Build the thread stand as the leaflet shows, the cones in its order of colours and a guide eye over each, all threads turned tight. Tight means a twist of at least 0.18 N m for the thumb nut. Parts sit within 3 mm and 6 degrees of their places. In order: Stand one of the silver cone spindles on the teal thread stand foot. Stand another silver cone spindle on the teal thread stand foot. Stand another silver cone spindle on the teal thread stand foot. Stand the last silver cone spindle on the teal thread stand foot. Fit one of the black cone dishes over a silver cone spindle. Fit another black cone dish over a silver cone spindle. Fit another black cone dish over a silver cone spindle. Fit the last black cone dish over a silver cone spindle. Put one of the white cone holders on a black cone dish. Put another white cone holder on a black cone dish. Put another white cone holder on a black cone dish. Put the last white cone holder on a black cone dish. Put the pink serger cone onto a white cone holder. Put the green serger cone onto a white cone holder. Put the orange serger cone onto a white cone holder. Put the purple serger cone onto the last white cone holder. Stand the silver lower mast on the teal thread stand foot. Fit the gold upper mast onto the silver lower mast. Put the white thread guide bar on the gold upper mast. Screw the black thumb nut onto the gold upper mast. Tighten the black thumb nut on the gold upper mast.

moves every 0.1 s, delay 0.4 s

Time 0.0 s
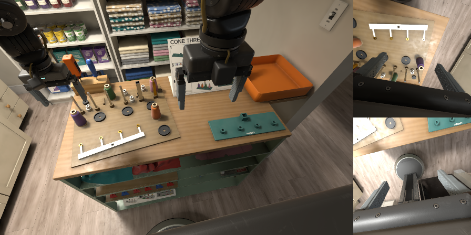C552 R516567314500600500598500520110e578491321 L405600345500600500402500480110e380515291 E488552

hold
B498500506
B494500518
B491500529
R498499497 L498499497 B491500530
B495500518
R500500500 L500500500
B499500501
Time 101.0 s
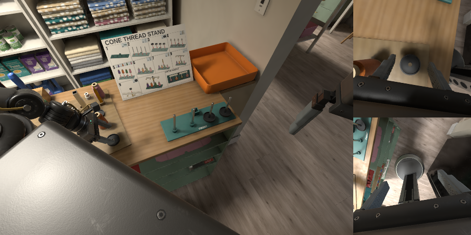C554 R566566282500600500587500451110e618490246 L429651336546587518537500407072e355552299 E529554

L500516499e505500516
L500521500e508500522
L500521500e509501522
L500516500e507502518
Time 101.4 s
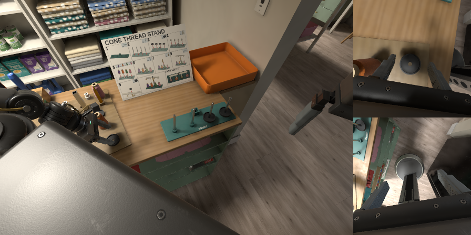C554 R566566282500600500587500451110e618490246 L429652336546587518537500407072e355551299 E529554

L500512500
L500506499
hold
hold
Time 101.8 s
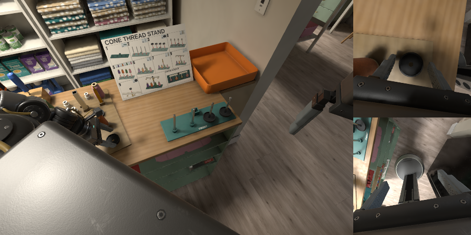C554 R566566282500600500587500451110e618490246 L429659336546587518537500407072e357552305 E529554

L500500500500500500460
L500500500500500500460
L500500500500500500460
L500499500500500500460
L500499500500500500490
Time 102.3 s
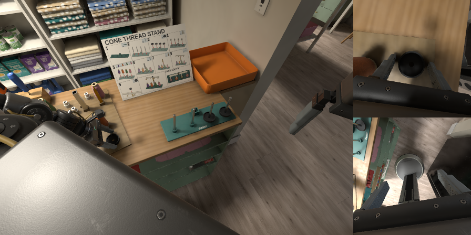C554 R566566282500600500587500451110e618490246 L429661336546587518537500407072e359552309 E529554

L500500500500500500490
L500500500500500500490
hold
hold
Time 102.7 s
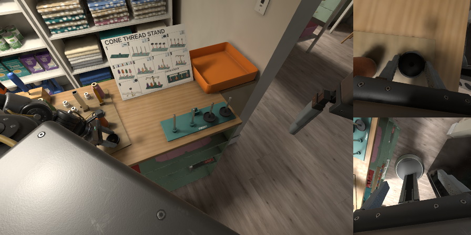C554 R566566282500600500587500451110e618490246 L429661336546587518537500407057e359552309 E529554

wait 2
L503491503500499500500
L506481508500497500500
L515473519499492501500
L524471528497488503500
L533471536496484504500
L536474538496482504500
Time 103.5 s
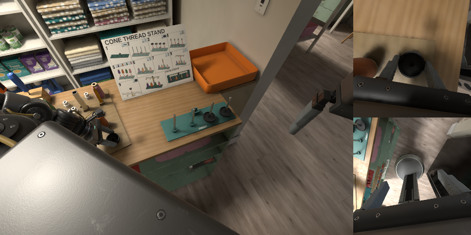C554 R566566282500600500587500451110e618490246 L429659337546587518538500407056e359552308 E529554

L538477536497481503500
L538479533498481503500
L539480528499481503500
L540481525499481503500e548498553
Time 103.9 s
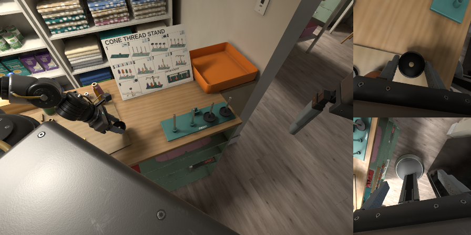C554 R566566282500600500587500451110e618490247 L439649348540589522553498415056e360552312 E529554

L541482521499481503500e554494553
L542483519499481503500
L543484514500480502500
L543484510501480501500
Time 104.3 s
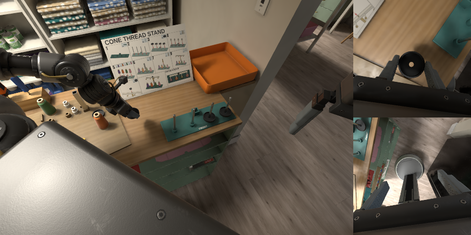C554 R566566282500600500587500451110e618490246 L453641359530591529572498431056e372555329 E529554

L543484506501480501500e578474537
L544484502501481501500e586460530
L544484500502481501500e591451521
L545484496503481501500e594451510
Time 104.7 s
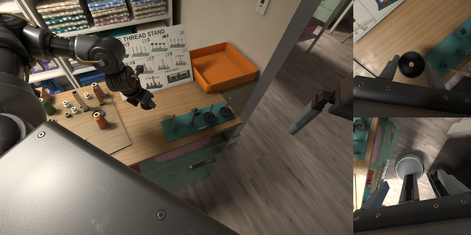C554 R566566282500600500587500451110e617490246 L469634366520592535587499451056e394553348 E529554

L546484493503480500500e595454499
L546485489504480500500e593462490
L547488485504481499500e590469481
L547493482504482499500e586478475
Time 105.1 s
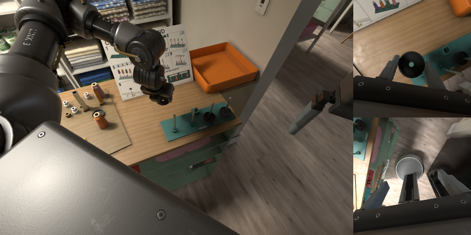C554 R566566282500600500587500451110e618490246 L486628367510591540597501475056e426540359 E529554

L542501481504484499500e576489473
L534508483504487499500e563497474
L522515488503492499500e544505481
L510516495501496499500
